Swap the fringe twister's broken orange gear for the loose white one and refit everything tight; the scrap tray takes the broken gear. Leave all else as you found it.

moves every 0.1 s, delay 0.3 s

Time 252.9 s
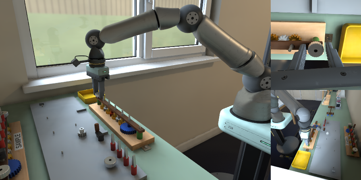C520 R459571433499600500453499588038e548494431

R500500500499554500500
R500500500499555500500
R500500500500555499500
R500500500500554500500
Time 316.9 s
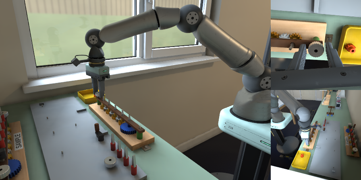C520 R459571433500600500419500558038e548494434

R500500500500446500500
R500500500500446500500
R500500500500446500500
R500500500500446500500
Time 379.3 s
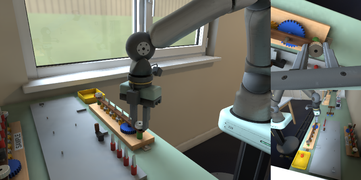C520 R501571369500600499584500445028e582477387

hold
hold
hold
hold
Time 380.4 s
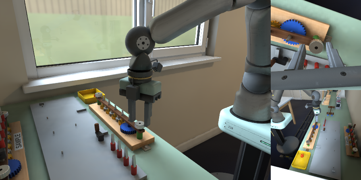C520 R501565369500600499585499448040e583476389

R471508484500454500500
R473511485500455500500
R477512487500461500500
R482511490499469501500
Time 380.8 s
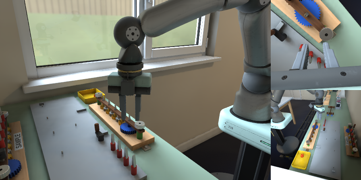C520 R491563363501600500600499503028e573482389

R490506495499483501500
R497501498500495500500
hold
R501500500500500500500
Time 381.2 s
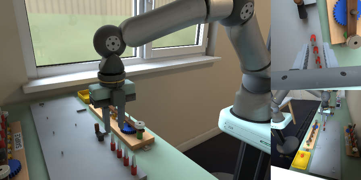C520 R482568359500600500584500554028e564489389

R501502501
R501511500
R500521500
R500526500
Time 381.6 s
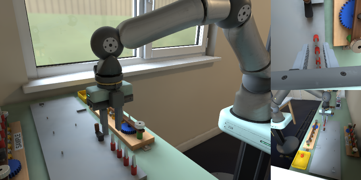C520 R482568358500600500583500556028e564489389

R500525500
R500520500
R500515500
R500508500
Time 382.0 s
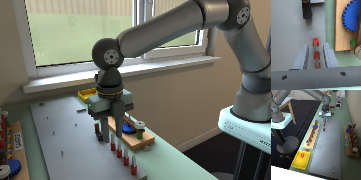C520 R482577358501600500583499555028e563492387

hold
hold
R500500500500500500472
hold
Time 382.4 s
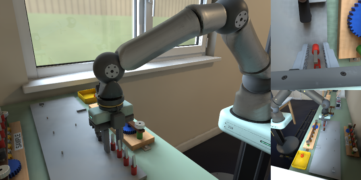C520 R482583358500600500583500555028e562493387

hold
hold
hold
hold
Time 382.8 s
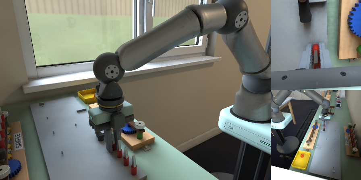C520 R482583358500600500583500555013e562493387

R500485502
R499471506
R495464518
R492467531
R490471541
R489478547
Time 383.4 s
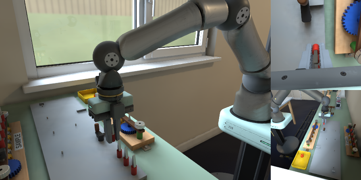C520 R481573362500600500583500555013e563489390

R488485550
R487489551
R487493551
R487496552
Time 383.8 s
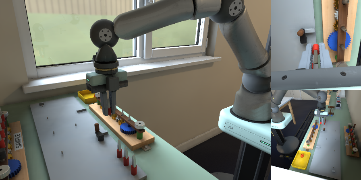C520 R476562382500600500583500555013e563485399

R487499552
R487503551
R489506545
R491507538
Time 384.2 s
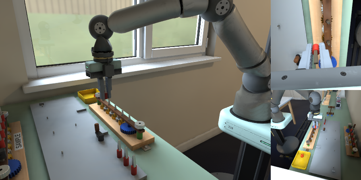C520 R470560405500600500583500555013e559485409

R494510525
R496513514
R498509505
R500502502
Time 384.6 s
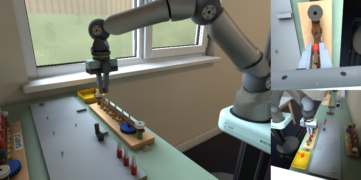C520 R466563421501600500583500555013e554487415

hold
hold
R500503499
R499506499
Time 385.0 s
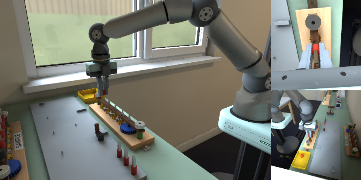C520 R466565423500600500583500555013e554488416

R499507499
R500507500
R501507500
R500507500
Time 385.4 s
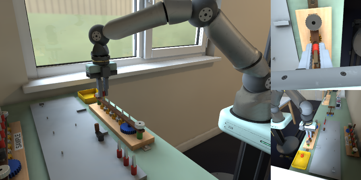C520 R465568423500600500583500555013e553489416

R500507500
R500508500
R500511500
R500514500
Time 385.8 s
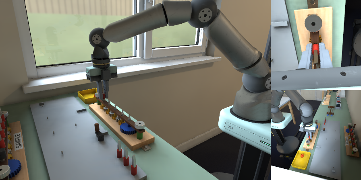C520 R465569423500600500583500555013e553489416

hold
hold
R500508500
R500504500
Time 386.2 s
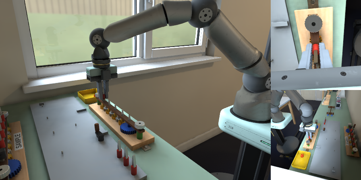C520 R465570423500600500583500555013e553489416

R500500500
R500497500
hold
hold
R500499500500500500515
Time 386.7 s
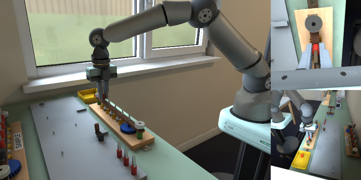C520 R465570423501600500583499555013e553489416

R500500500
hold
hold
hold
R500485500
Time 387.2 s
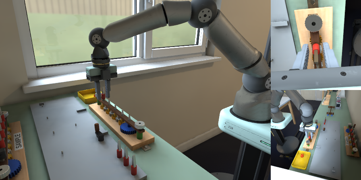C520 R465569423501600500583500555028e553489416

R500471500
R501468497
R502473491
R507481476
R512490461
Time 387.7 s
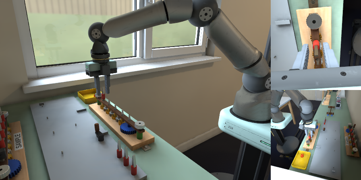C520 R465561422500600500583500555028e554487416

R514497452
R515502450
R515506449
R515508449
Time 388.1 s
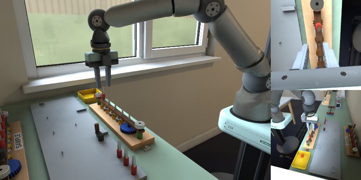C520 R469554410500600500583500555028e559484410

R515510449
R515512449
R514514450
R514515451
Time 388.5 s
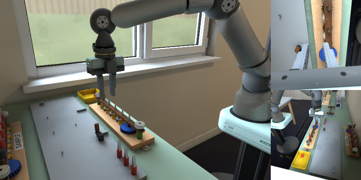C520 R476557387501600500583499555028e564483401

R514515453
R513514457
R510513464
R507510473
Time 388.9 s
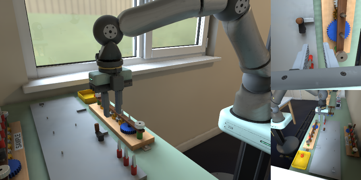C520 R483563365501600500583499555028e566485391

R504506486
hold
hold
hold
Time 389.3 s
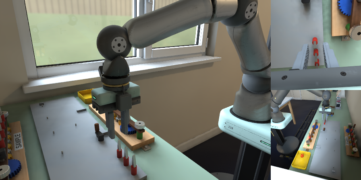C520 R487568351501600500583499555028e567488386

hold
R500510500
R500521500
R500527500
R500525500500500501500
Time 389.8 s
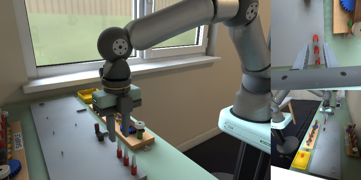C520 R487569351500600500583500555028e567489386

R500521500
R500515500
R500508500
hold
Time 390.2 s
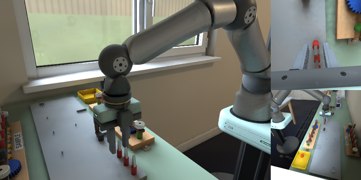C520 R487580351500600500583500555028e565491384

hold
R500500500500500500472
hold
hold
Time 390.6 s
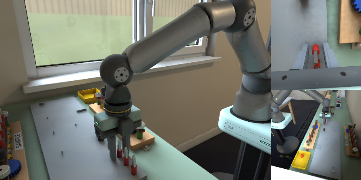C520 R487583351500600500583500555028e565492384

hold
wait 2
R500486501
R499472504
R496465516
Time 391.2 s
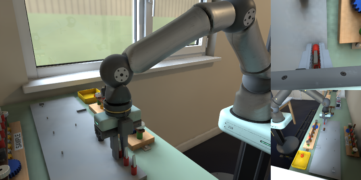C520 R487583351500600500583500555013e565492384

R493466528
R491470539
R490477545
R489484548
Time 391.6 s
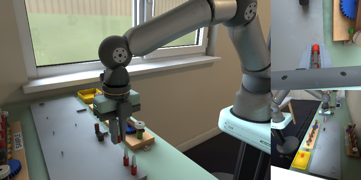C520 R485569357500600500583500555013e567486389

R489489549
R489493549
R489496550
R488499550
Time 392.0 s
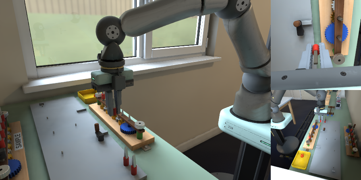C520 R480561378500600500583500555013e566482398

R488502549
R490505543
R492508536
R495511524
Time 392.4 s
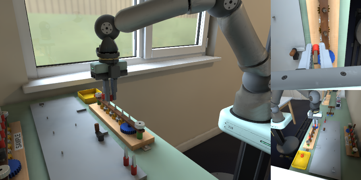C520 R475560400500600500583500555013e563481407

R497512513
R499508505
hold
hold
